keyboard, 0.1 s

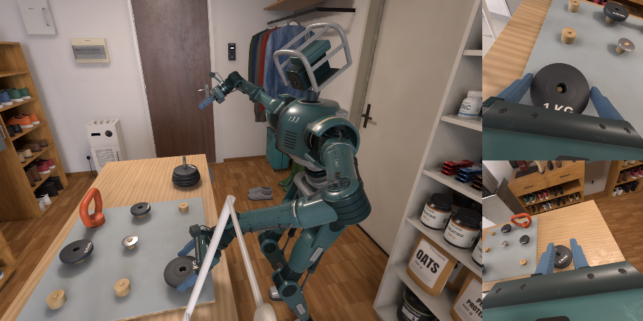R -196 258 1195, -80 57 -18, -21 1 98, 30. L -173 583 512, -74 65 -16, -21 0 98, 110. Base. Camera 632, 0 42 91, 100 1 0

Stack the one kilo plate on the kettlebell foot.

-
